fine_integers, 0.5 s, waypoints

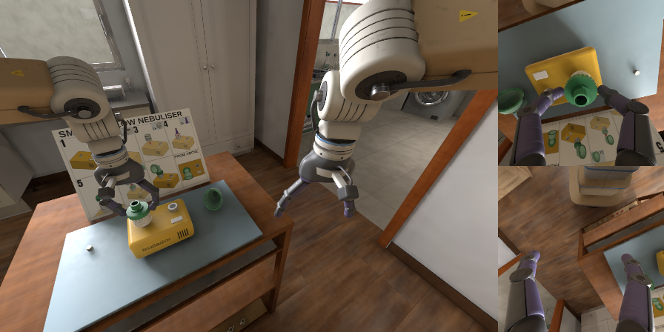R 387 -134 202, 0 0 -100, 0 100 0, 126, tips 0 -74 146, 0 74 147. L 449 290 140, 0 0 -100, -28 96 0, 52, tips 0 34 146, 0 -34 146. Base. Camera 117 1 512, 82 0 -58, 1 -100 0
38689,-13393,20240,-6,-31397,26,12610,0,-7438,14612,0,7364,14674,44925,29013,13962,4517,-31076,-73,5151,0,3398,14596,0,-3413,14622,0,0,0

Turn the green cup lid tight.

38682,-13397,20230,-7,-31401,22,12610,0,-7436,14613,0,7360,14675,44938,28987,13885,1449,-31357,-61,3168,0,1504,14108,0,-759,13936,19,-9,0
